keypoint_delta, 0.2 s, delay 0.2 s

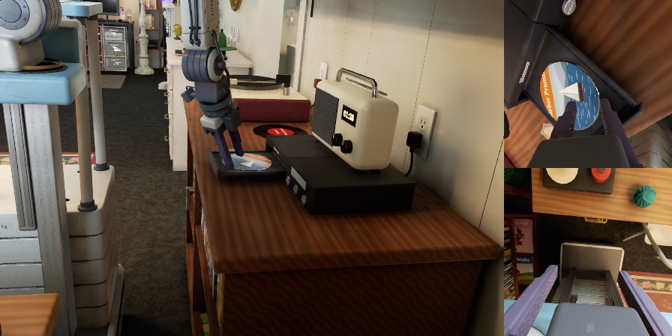R -488 71 583, 0 100 0, -98 0 -18, 80. L -20 334 945, 27 88 39, -50 47 -73, 31. Camera 383, 2 35 94, 100 -6 0

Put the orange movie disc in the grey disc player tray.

R501500501 L495468490497502497501498504
